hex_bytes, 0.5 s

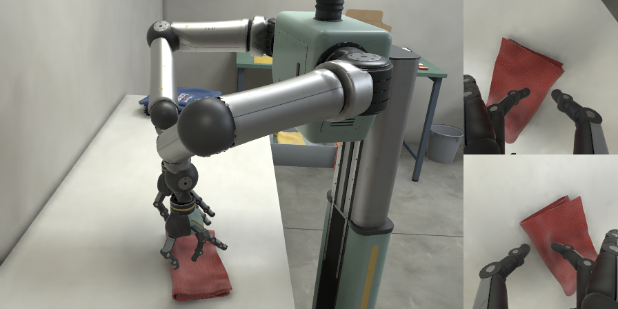R -127 737 1179, 6 100 0, 97 -6 -23, 34, tips 0 -27 145, 23 101 130, 0 25 147, -23 102 129. L -82 734 979, 4 100 1, -82 4 -58, 34, tips 0 27 145, 23 -102 130, 0 -25 147, -23 -99 133. Base. Camera 1625, 2 41 91, 100 -5 0

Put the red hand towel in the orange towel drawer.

71A7818A86E1866462B9E8008008008008008008008008008008008007138918A793C853B75BB1800800800800800800800800800800800800800800800
